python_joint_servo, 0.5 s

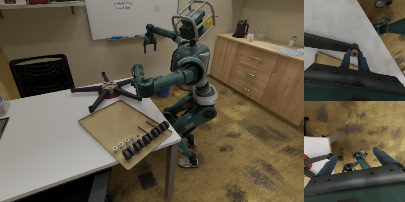R joints 112 80 -88 110 -78 110 -104, 367 -401 233, 1 0 -100, -70 -72 -1, 110. L joints 88 43 -92 118 87 -88 -38, 385 139 72, 0 0 -100, -91 41 0, 22. Torso joints 248. Base. Camera 168 1187 733, 10 -82 -56, -99 -11 -1
right.servo_j([1.955, 1.397, -1.544, 1.911, -1.370, 1.921, -1.820])
right.gripper.move(0.110)
left.servo_j([1.531, 0.743, -1.607, 2.062, 1.513, -1.532, -0.667])
left.gripper.move(0.022)
torso.move(0.248)
base.move(0.000, 0.000, 0.000)

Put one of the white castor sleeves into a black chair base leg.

left.servo_j([1.534, 0.743, -1.604, 2.061, 1.520, -1.536, -0.669])
left.gripper.move(0.016)
